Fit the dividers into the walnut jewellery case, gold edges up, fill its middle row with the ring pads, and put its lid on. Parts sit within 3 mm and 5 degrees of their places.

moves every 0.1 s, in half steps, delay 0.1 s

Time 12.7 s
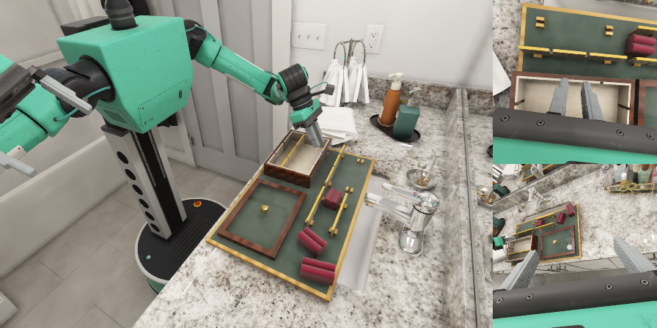C539 R428551333575565489461530413110e329585330 L549624425539588473448497415019e521621523

L520498497506436519500e533434456
L518498496503436520500e530436459
L516498495501434521500e525438464
L516498495499434520500e520442465
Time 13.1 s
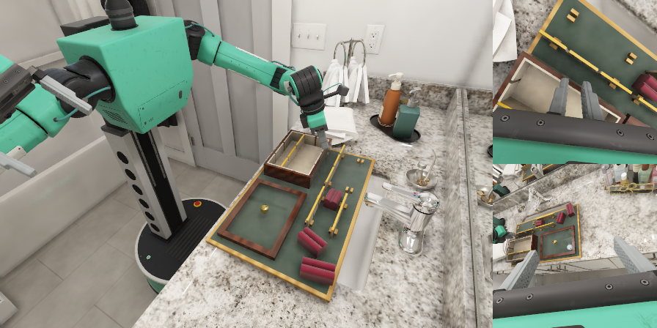C539 R428551333575565489461530413110e329585330 L554624423533594496496497400019e529607514

L515498492497434519500e517444471
L515498492493436519500e516446477
L516498490491436518500e514448482
L515498488489434517500e512448486
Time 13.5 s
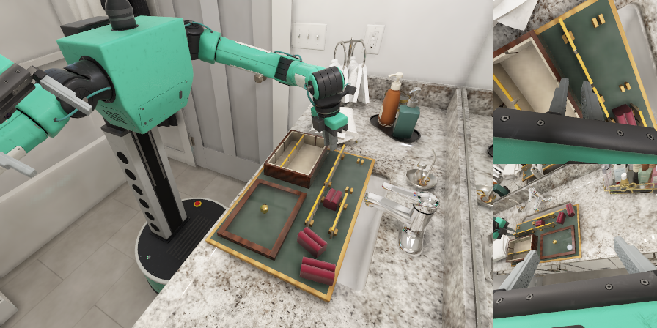C539 R428551333575565489461530413110e329585330 L557624421518598505544497411019e533594508

L516502486487434516500e508458488
L515508488487438516500e502484487
L512522490489452512500e496510491
L507532495492466507500
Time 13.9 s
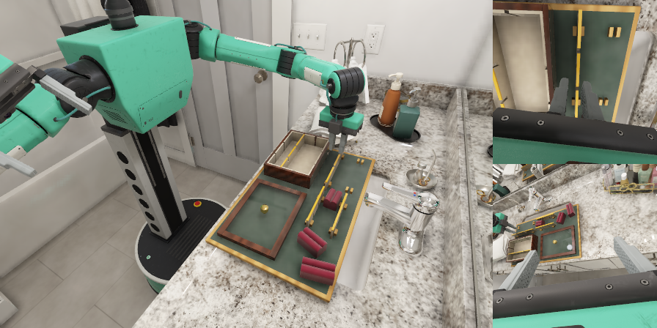C539 R428551333575565489461530413110e329585330 L561626418503600502581498441019e535586506

L503522499496482503500
hold
L499498502
hold
L501502503
